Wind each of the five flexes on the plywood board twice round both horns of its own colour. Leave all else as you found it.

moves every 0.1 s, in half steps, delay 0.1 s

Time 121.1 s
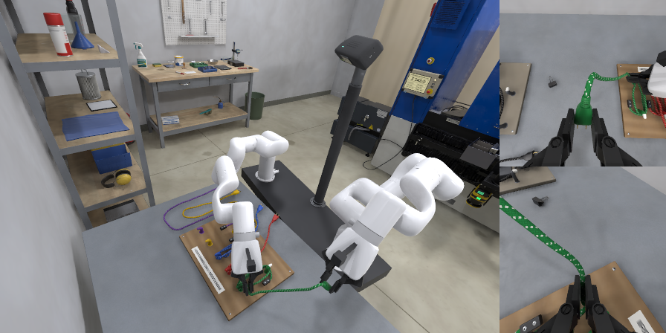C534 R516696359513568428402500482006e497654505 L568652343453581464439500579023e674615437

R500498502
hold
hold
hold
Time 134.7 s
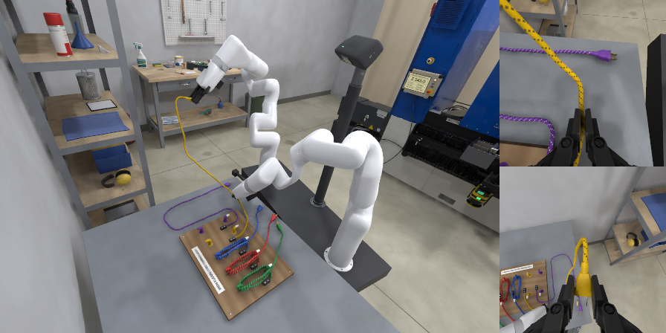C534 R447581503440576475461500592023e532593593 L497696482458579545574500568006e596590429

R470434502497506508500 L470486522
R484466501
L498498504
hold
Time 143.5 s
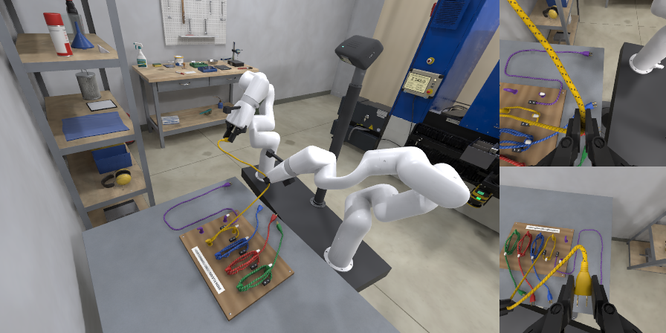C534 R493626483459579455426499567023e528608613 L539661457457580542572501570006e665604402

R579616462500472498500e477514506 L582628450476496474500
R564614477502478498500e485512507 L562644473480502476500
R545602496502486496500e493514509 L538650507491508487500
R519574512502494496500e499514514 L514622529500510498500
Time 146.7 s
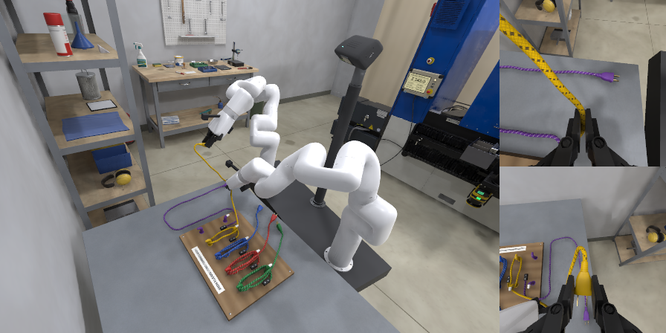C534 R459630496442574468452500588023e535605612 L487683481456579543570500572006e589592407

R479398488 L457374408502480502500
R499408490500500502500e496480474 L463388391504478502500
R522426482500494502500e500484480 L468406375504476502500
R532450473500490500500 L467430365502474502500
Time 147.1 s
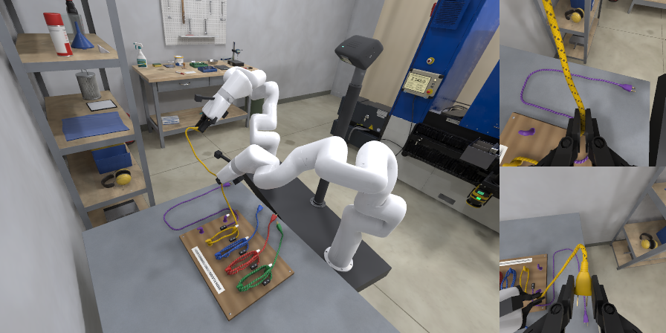C534 R458612493441573467451500587023e533601607 L480660460448577537558500582006e603588402

R539478459500486500500 L455460358502472502500e518502473
R537506445500482500500 L441494365502472500500e489504489
R531534438500482500500 L429532380500474498500e457512490
R521556439500484500500 L427558404498480498500e433522481
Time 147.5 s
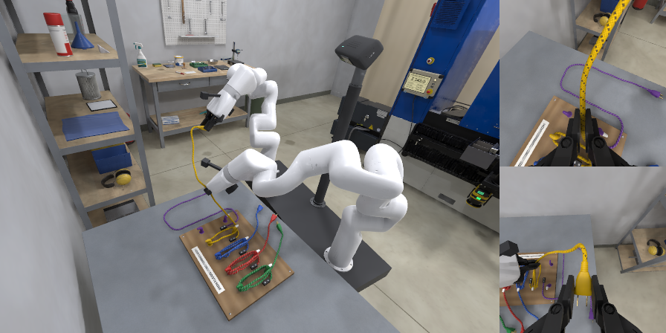C534 R465611484445574461442500581023e531599604 L469659433443578527542498591006e602590398

R517580433498486502500 L429586412496482500500
R520600431498486502500 L435606414496482500500
R519616437498486502500 L445622431498486500500
R518614451498488502500e498484472 L458622450498490502500
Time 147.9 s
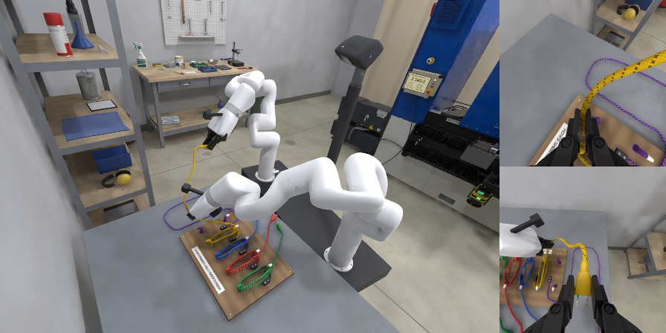C534 R469630470448573456435500576023e528597599 L456679417443580520532499595006e585598391

R521602462498488500500e504484470 L473614466498494504500
R525586468498488500500 L484602471498494504500
R533564469498488500500 L503572458498492502500
R547550464498486500500 L520544447500490502500
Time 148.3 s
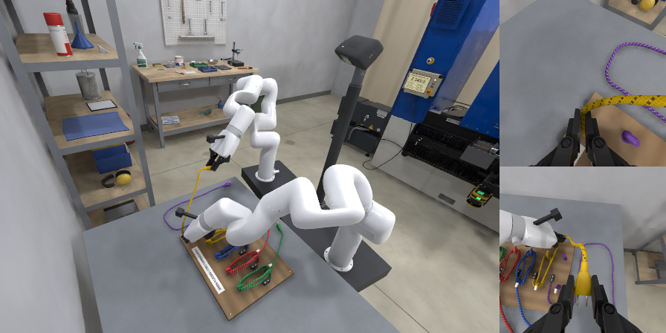C534 R474648463452573451429500570023e528593592 L453700411442579517528499596006e575606389

R557530466500484502500 L537518437500488502500
R556516472500484502500 L549508440500488500500
R562500481500484500500 L558500453498490500500
R567492489500484498500 L567500467
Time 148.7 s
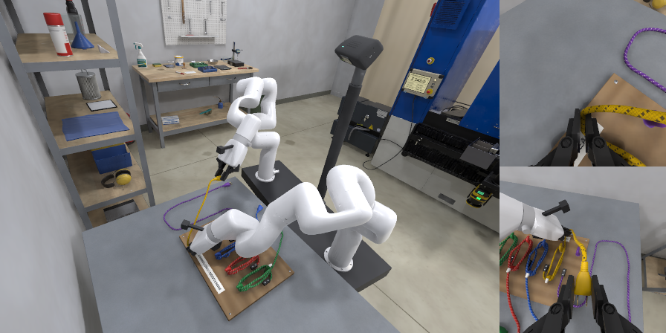C534 R486652457458573447421500562023e527593590 L462702401439578513521500598006e580602387

R568484503500486500500e496514530 L569490488
R567476513500486500500e495520540 L566476505500500498500
R564474527500490500500 L556468525500504498500
R555474539500492498500 L547466540500508498500
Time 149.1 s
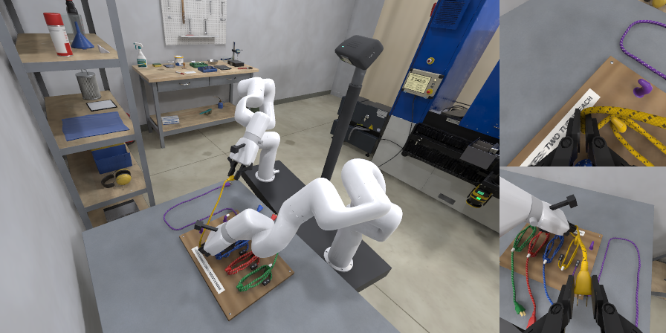C534 R499649459463573443416500554023e526597597 L474697401439578513521501598006e591596389

R548482546504494498500 L538474555500510496500
R536484553504496496500 L529486565500512496500
R528496554508498495500 L511506567500514496500
R520500552510500495500 L493516560500514498500
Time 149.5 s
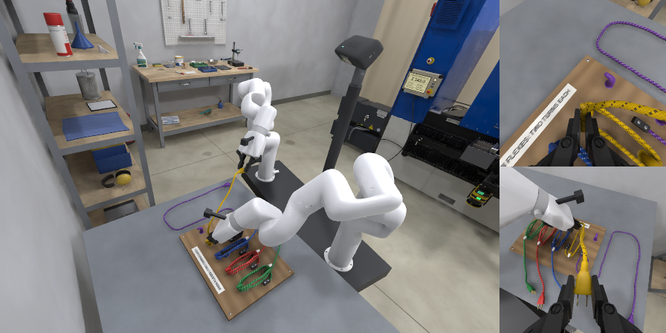C534 R507646469467575444414500551023e523606609 L479693413441579517528501596006e596593391

R511502533508500497500 L489514541
L495506516
hold
R500496500500500500500
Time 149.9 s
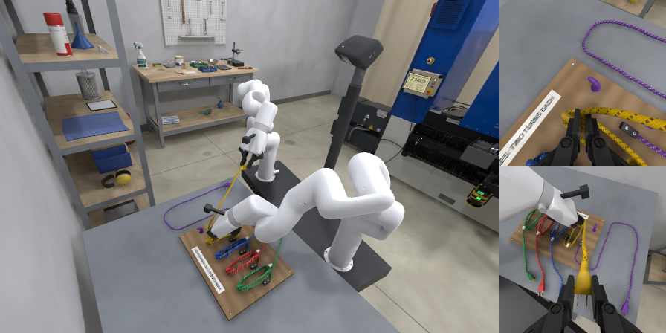C534 R509646473468578447414500551023e522608611 L478695417441579519532501595006e593594392

hold
L502502504502500500520
hold
hold
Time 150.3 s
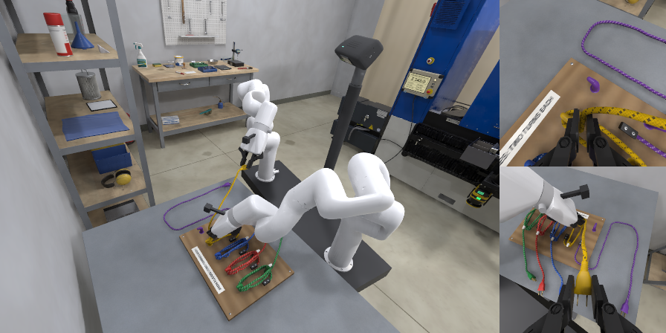C534 R509646473468578447414500551023e522608611 L478695418441579520532500595020e592594392

hold
L506496496
L519488493
L533478487
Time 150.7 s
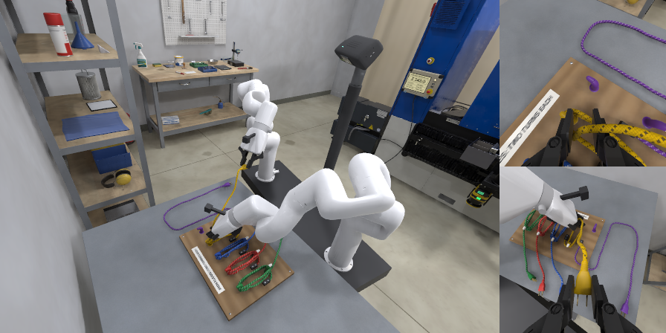C534 R509646473468578446414500551023e522608612 L479694417441578520532500595026e594594391

L545470488
Re488504499 L543472487
Re446520494 L527484494
Re405540486 L510496501
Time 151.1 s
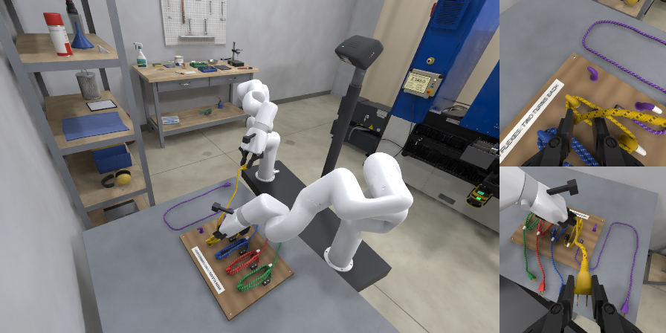C534 R509646473468578446414500551023e517610611 L487689415441578520532500595026e604592389

Re388554475 L498500496500500498500
Re387562463
Re388570451
R500500500e395576439 L500500500
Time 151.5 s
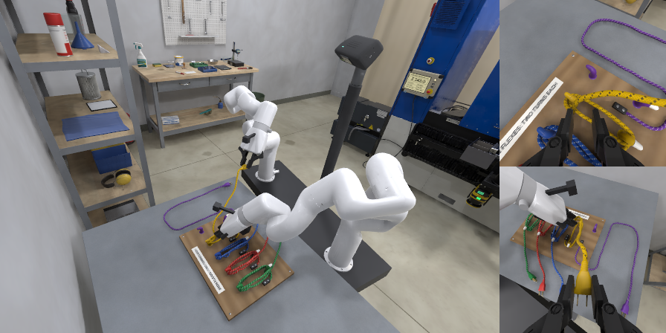C534 R509646473468578446414500551023e494623605 L487689415442579520532500595026e604592389

Re404580426
Re413586415
R506500500e431576412 L504496498
R527496508504500500500e461536435 L521482488
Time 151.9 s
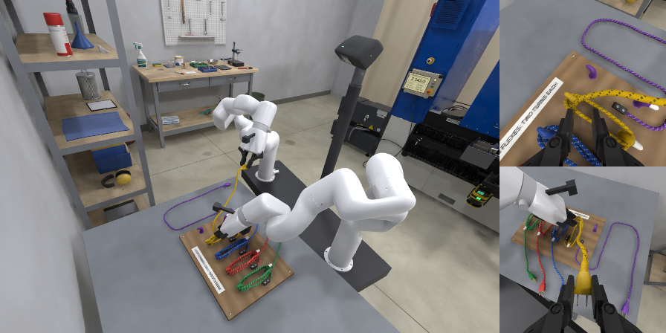C534 R509646474469578446414501551023e477641589 L487689415442579520532500595026e605592389

R555496514506496498500e487496459 L534466471500496500500
R581500515508492497500e499468468 L530452446500488500500
R594518508510490497500e499462460 L515444435500482500500
R597536492510488495500 L506446428500480500500
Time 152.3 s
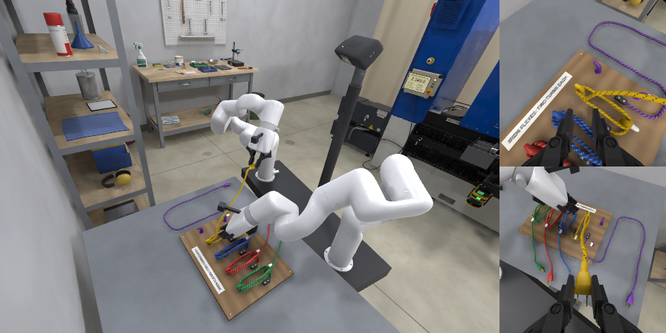C534 R523647476473581449412500547023e475637581 L492680405440578515525500597026e618591387

R592554477508488495500 L503456442500484498500
R583560463508488495500 L499474466500490498500
R582562456508486497500
R576564450508486495500
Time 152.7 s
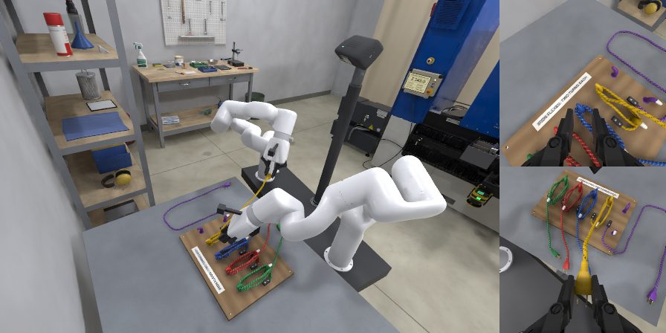C534 R541659469478586453408499540023e476628567 L493674398439579511517500598026e623591387

R568572455508488495500
R555586468508488495500e503496442
R541596485508486495500e495516459
R521606508508486495500e485532487
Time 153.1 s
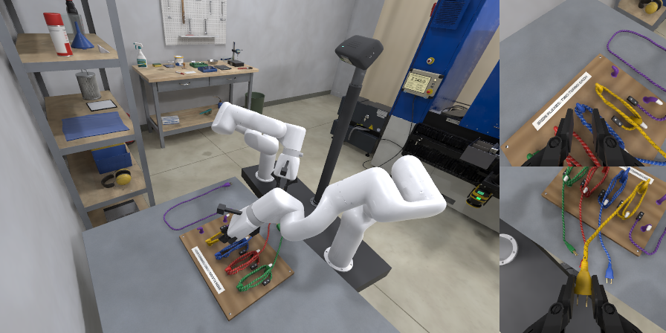C534 R552676463485589458405499532023e478625555 L492675398439579510517500599026e623591387

R504602526506486495500
R480596549508488495500
R463576561508488495500
R446548576510488497500
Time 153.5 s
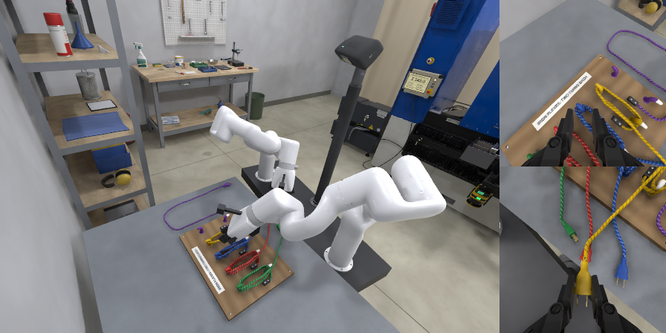C534 R550695471491592462403500524023e474634563 L493674398439579510517500599026e623591387

R436516577510488497500
R424496574510488497500e516576650
R414490567512490499500e533580643
R405494561512490499500
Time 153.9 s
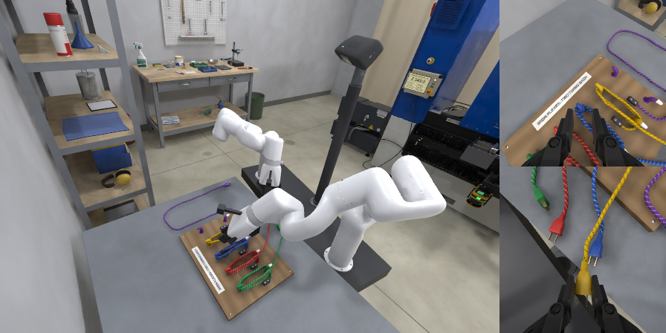C534 R535696486495594467401500515023e476649593 L492674398439579510517500599026e623591387

R406510551512490499500
R421534532510492499500
R445554516
R465556505
